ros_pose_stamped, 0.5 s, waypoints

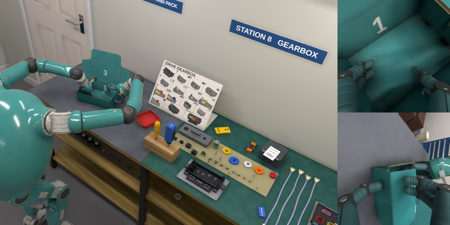R 557 -187 73, -23 68 -70, -11 69 71, 41, tips 0 -32 132, 12 26 130, -12 27 130. L 568 -49 22, 40 -17 -90, -48 -87 -5, 84, tips 0 51 146, 12 -50 147, -12 -50 146. Base. Camera -694 -1099 1273, 71 29 -64, 44 -89 9
right_pose: {position: {x: 0.5571, y: -0.1870, z: 0.0732}, orientation: {x: 0.096, y: -0.917, z: -0.379, w: 0.084}}
right_gripper: {position: 0.0412}
right_thumb: {thumb_x: 0.0000, thumb_y: -0.0315, thumb_z: 0.1317}
right_index: {index_x: 0.0115, index_y: 0.0264, index_z: 0.1300}
right_middle: {middle_x: -0.0115, middle_y: 0.0270, middle_z: 0.1301}
left_pose: {position: {x: 0.5678, y: -0.0488, z: 0.0218}, orientation: {x: 0.943, y: -0.249, z: 0.220, w: 0.032}}
left_gripper: {position: 0.0845}
left_thumb: {thumb_x: 0.0000, thumb_y: 0.0515, thumb_z: 0.1457}
left_index: {index_x: 0.0115, index_y: -0.0500, index_z: 0.1466}
left_middle: {middle_x: -0.0115, middle_y: -0.0501, middle_z: 0.1464}
base: {forward: 0.0000, left: 0.0000, turn_left: 0.000}

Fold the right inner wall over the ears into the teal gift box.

right_pose: {position: {x: 0.5572, y: -0.1857, z: 0.0684}, orientation: {x: 0.098, y: -0.926, z: -0.353, w: 0.092}}
right_gripper: {position: 0.0457}
right_thumb: {thumb_x: 0.0000, thumb_y: -0.0312, thumb_z: 0.1295}
right_index: {index_x: 0.0115, index_y: 0.0307, index_z: 0.1308}
right_middle: {middle_x: -0.0115, middle_y: 0.0320, middle_z: 0.1311}
left_pose: {position: {x: 0.5641, y: -0.0478, z: 0.0036}, orientation: {x: 0.944, y: -0.253, z: 0.210, w: 0.031}}
left_gripper: {position: 0.0695}
left_thumb: {thumb_x: 0.0000, thumb_y: 0.0496, thumb_z: 0.1464}
left_index: {index_x: 0.0115, index_y: -0.0501, index_z: 0.1468}
left_middle: {middle_x: -0.0115, middle_y: -0.0381, middle_z: 0.1474}
